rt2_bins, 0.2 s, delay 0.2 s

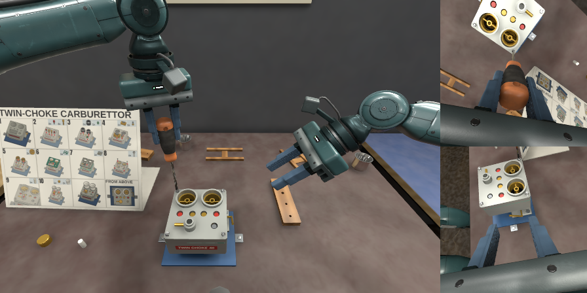R 415 -118 219, 1 72 -70, 100 0 1, 43. L 451 108 296, 0 0 -100, -36 93 0, 31. Base. Head 0 37. Camera 116 0 519, 80 0 -60, 0 -100 0

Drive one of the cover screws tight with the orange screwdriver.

0 128 128 128 128 128 128 155 128 128 128 128 128 220 255 128 128 128 128 128
